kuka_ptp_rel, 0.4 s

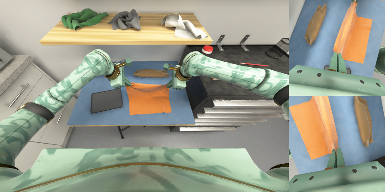R joints 73 45 -81 112 89 -83 2, 476 -144 938, 24 25 -94, 97 -6 24, 3. L joints 49 32 -48 113 88 -102 4, 472 87 962, 25 -40 -88, -97 -11 -23, 2. Torso joints 359. Base. Head 0 58. Camera 127 0 1381, 53 0 -85, 0 -100 0

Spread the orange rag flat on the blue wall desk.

R: PTP_REL {A1 -0.88, A2 -1.73, A3 -0.73, A4 -2.23, A5 -4.00, A6 0.17, A7 0.09}
R: GRIP(1.0)
L: PTP_REL {A1 -1.23, A2 -1.00, A3 -1.40, A4 0.00, A5 -5.13, A6 0.62, A7 0.35}
L: GRIP(0.0)
